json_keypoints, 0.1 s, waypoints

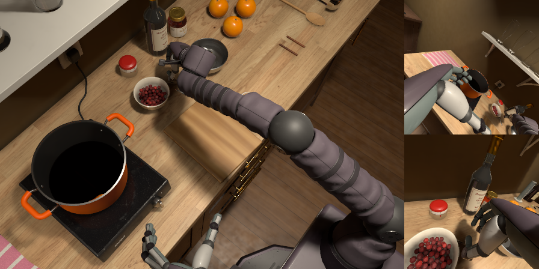R 838 -248 88, 28 19 -94, 71 -70 7, 12, tips 16 22 122, 16 63 123, 6 35 80, -9 32 70, -22 32 63. L 405 174 406, 64 -67 -38, -66 -73 16, 114, tips 15 24 137, 21 -109 141, 4 -109 141, -13 -110 136, -28 -111 118. Camera 272 324 1190, 26 -37 -89, -78 -63 3
{"right": {"points": [804.8, -270.9, 200.9, 826.4, -237.2, 86.7, 849.2, -259.5, 88.9], "thumb": [15.8, 22.0, 121.8], "index": [15.8, 62.8, 122.6], "middle": [6.1, 35.2, 79.8], "ring": [-8.7, 32.3, 70.1], "little": [-22.3, 32.0, 62.7]}, "left": {"points": [328.7, 254.2, 452.2, 360.8, 125.3, 416.9, 449.9, 223.3, 395.1], "thumb": [15.0, 24.4, 137.4], "index": [21.1, -109.3, 140.6], "middle": [4.0, -109.3, 140.5], "ring": [-12.6, -110.0, 135.9], "little": [-28.1, -111.1, 118.1]}}

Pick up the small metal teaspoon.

{"right": {"points": [804.3, -271.8, 196.6, 827.1, -237.9, 82.8, 848.6, -258.8, 84.8], "thumb": [14.8, 19.0, 121.8], "index": [15.8, 59.8, 122.6], "middle": [7.1, 35.2, 79.8], "ring": [-8.7, 32.2, 70.6], "little": [-22.3, 31.0, 62.7]}, "left": {"points": [328.4, 254.5, 452.1, 360.6, 125.6, 416.7, 449.7, 223.7, 395.1]}}
